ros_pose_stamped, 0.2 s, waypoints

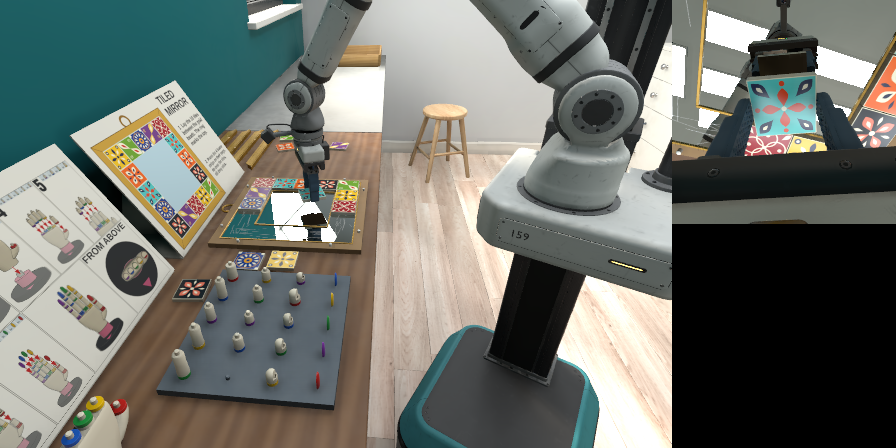R 155 -510 60, -1 0 -100, -63 -77 0, 55. Base. Camera 822 42 502, -69 -50 -53, -57 82 -3
pose: {position: {x: 0.1552, y: -0.5102, z: 0.0599}, orientation: {x: -0.942, y: 0.337, z: 0.004, w: 0.001}}
gripper: {position: 0.0549}
base: {forward: 0.0000, left: 0.0000, turn_left: 0.000}

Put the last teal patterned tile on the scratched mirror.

pose: {position: {x: 0.2079, y: -0.5000, z: 0.0597}, orientation: {x: -0.909, y: 0.418, z: 0.004, w: 0.001}}
gripper: {position: 0.0470}
base: {forward: 0.0002, left: 0.0000, turn_left: -0.001}
